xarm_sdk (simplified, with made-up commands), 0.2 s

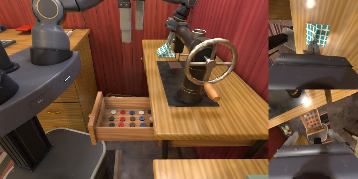R 443 48 1017, 0 0 -100, 0 -100 0, 110. L 513 535 830, -29 -8 -95, 92 26 -30, 2. Camera 559 -362 1130, -22 78 -58, 96 27 0
right.set_servo_cartesian([443.1, 48.3, 1017.4, 179.9, 0.1, 0.0])
right.set_gripper_position(850)
left.set_servo_cartesian([512.7, 534.8, 830.2, -162.3, -0.1, 106.0])
left.set_gripper_position(15)

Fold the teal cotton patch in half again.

right.set_servo_cartesian([442.9, 48.3, 1017.5, 179.9, 0.1, 0.0])
left.set_servo_cartesian([527.3, 539.8, 810.2, -165.2, 0.1, 106.0])
left.set_gripper_position(2)
